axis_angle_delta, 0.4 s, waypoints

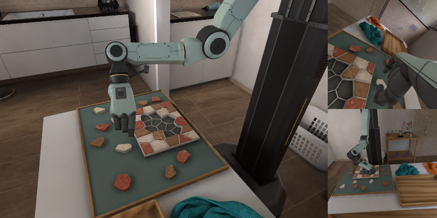R 624 34 87, -1 -1 -100, 20 98 -1, 26, tips 22 25 129, 22 88 130, 8 52 90, -14 48 80. Base. Camera 713 590 554, -30 -77 -57, -93 37 -1

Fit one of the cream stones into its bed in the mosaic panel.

position: 3.4 1.5 -2.5; rotation: 0.08 -0.02 1.00 14.8; gripper: 2.5; thumb: 0.0 0.1 0.0; index: 0.0 0.0 0.0; middle: 0.0 0.0 0.0; ring: 0.0 0.0 0.0
base: 0.0 0.0 0.0
